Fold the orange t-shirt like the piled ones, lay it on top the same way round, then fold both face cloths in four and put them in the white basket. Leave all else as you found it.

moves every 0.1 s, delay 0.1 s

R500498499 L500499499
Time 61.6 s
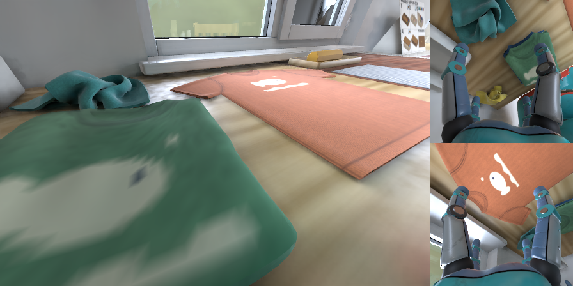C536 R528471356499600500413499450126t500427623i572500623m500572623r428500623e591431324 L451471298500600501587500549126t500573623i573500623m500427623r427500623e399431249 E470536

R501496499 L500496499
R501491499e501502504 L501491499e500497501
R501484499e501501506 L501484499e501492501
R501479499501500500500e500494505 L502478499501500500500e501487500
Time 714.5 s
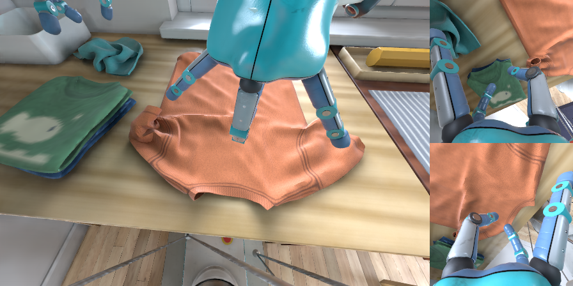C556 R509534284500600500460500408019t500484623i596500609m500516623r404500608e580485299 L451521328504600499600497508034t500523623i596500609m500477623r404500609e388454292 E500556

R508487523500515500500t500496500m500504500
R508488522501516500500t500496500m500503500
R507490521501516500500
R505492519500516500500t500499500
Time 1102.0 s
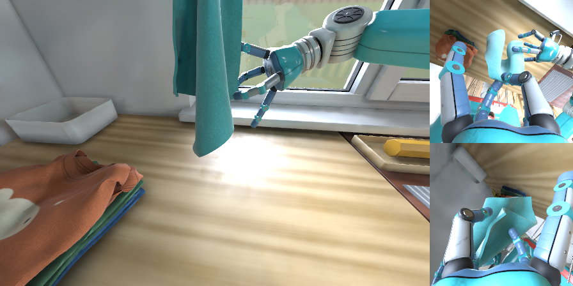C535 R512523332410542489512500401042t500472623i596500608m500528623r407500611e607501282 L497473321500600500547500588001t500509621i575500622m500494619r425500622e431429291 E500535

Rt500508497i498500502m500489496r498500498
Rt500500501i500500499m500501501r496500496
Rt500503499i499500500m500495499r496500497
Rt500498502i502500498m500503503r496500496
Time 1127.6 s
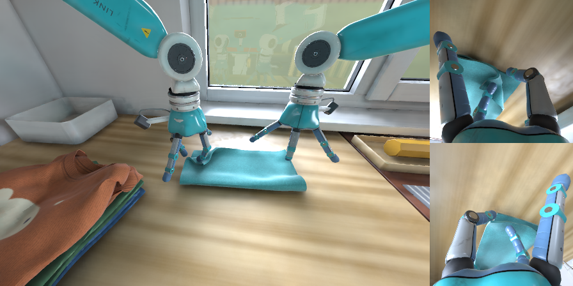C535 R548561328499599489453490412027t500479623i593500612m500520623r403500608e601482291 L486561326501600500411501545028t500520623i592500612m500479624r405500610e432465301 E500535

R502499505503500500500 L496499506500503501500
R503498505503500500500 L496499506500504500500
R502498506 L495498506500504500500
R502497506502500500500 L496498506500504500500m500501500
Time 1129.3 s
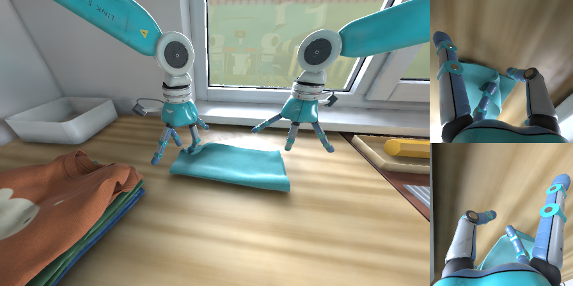C535 R551560337500600500453500412027t500479623i593500612m500520623r403500608e601481291 L481560335500600501419500559028t500520623i592500612m500479623r405500610e430468301 E500535

R502490500500505500500t500497500m500503500 L498490501500505500500t500502500m500498500
R504485500500507500500 L496485503500508500500
R505482500500509500500t500496500m500504500 L495482504500510500500t500503500m500497500
R505480499501512500500e506486499 L494480503499513500500
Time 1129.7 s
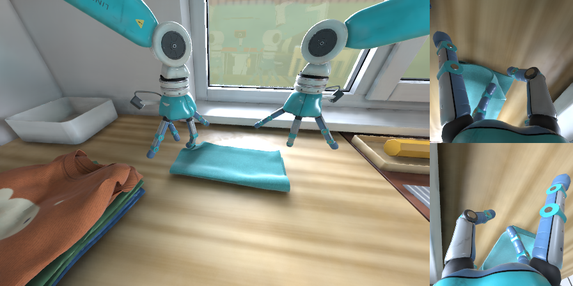C535 R553555337500600499446500416032t500477623i593500612m500523623r403500608e603479291 L479556336500600501425500566031t500522623i592500612m500478623r405500610e428466301 E500535

R506480498500513500500t500497500m500504500 L493479502499515500500t500502500m500498500
R506481498500513500500t500498500 L492480502500515500500
R506483498500513501500t500497500m500503500 L492481502500516500500t500501500m500499500
R506485496500513503500t500498500 L492483500500516500500
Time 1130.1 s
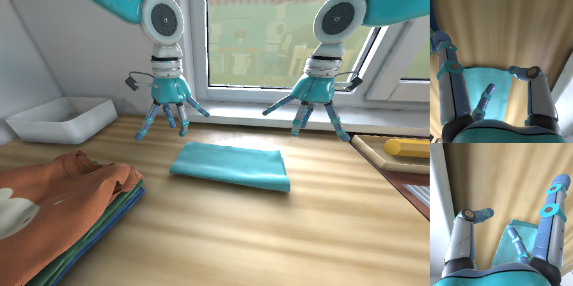C535 R555547337500600500431500428039t500473623i593500612m500527623r403500608e606474290 L476547337500600500441500581036t500525623i592500612m500476623r405500610e424461300 E500535

R506485494499512503500t500498500m500502500 L492483500500516500500t500501500m500499500
R506486491499512503500 L492483499500516500500
R505487490499512503500t500498500m500502500 L492484498500516500500m500499500
R505488487500512503500t500499500 L491485498500516500500
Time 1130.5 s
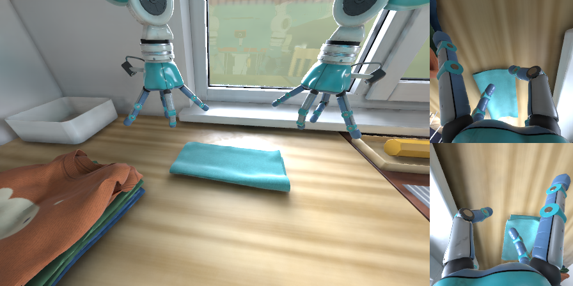C535 R557542334495600500418496442044t500471623i593500612m500529623r403500608e611471287 L473541337500600500463500593038t500526623i592500612m500475623r405500610e420457300 E500535

R504489485500512503500t500498500m500502500 L492487498500516500500t500501500m500499500
R504491484499512503500t500499500 L491488497500516500500
R504492483499512504500t500499500 L492489496500516500500
R504493483500511503500t500499500m500501500 L492490496500514500500
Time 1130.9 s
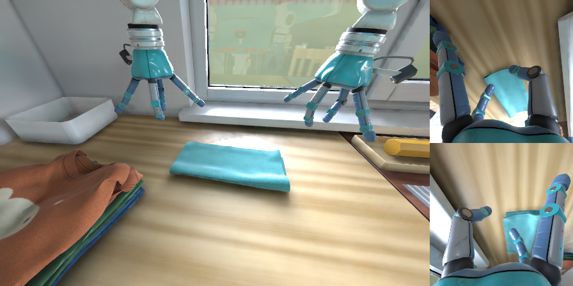C535 R559538328490600501410491458047t500469623i593500612m500530623r403500608e617468282 L469536337500600500486500599039t500526623i592500612m500474623r405500610e415455298 E500535

R503495485500509502500m500501500 L494492495500512500500
R502497488499507502500 L495494496500509500500
R501498491499505502500 L496496497500507500500
hold
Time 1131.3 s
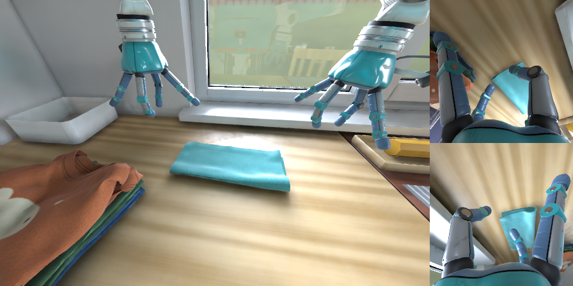C535 R560537322487599502405488470049t500469623i593500612m500531623r403500608e622467278 L467533335500600500503500600040t500526623i592500612m500474623r405500610e411453297 E500535

R500499497
R500499498
hold
hold
R496500499500502500500
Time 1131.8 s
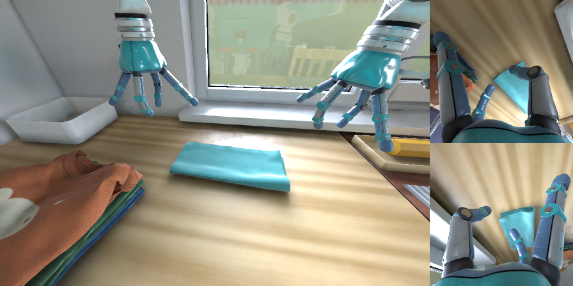C535 R560537321486599502405487471049t500469623i593500612m500531623r403500608e623467277 L466533335500600500505500600040t500526623i592500612m500474623r405500610e411453297 E500535

R492501498500503500500t500499500m500501500e493498506
R488502497500505499500e492499507
R486503497499506499500t500498500m500502500
R483506496499507499500
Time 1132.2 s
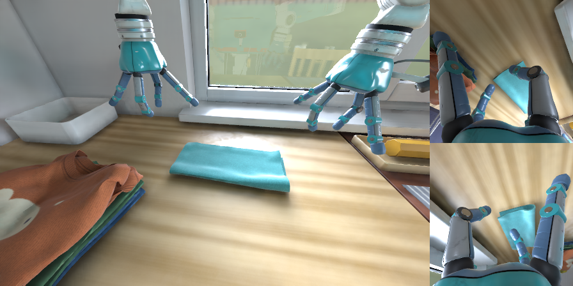C535 R557538321487599502404488475050t500468623i593500612m500532623r403500608e621467279 L466533335500600500505500600040t500526623i592500612m500474623r405500610e411453297 E500535

R481508496499509499500t500498500m500502500
R481509496499509500500
R483510496499509500500t500498500m500502500
R485511496499509499500
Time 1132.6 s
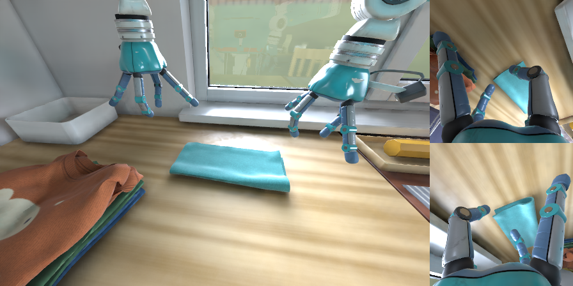C535 R549542320488599502401488488054t500466623i593500612m500534623r403500608e616470283 L466533335500600500505500600040t500526623i592500612m500474623r405500610e411453297 E500535

R486511497498509499500t500498500m500502500
R487511497498509499500
R489512497499509499500
R491514497500509500500
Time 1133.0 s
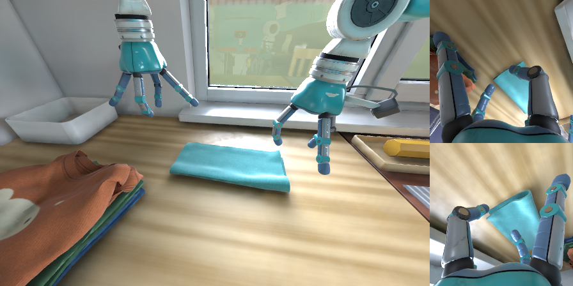C535 R543547319490599500401490501058t500464623i593500612m500536623r403500608e611474287 L466533335500600500505500600040t500526623i592500612m500474623r405500610e411453297 E500535

R492515497500507500500
R493516497500506500500
R493516498500506500500e493509503
R494516498500506501500e494509502
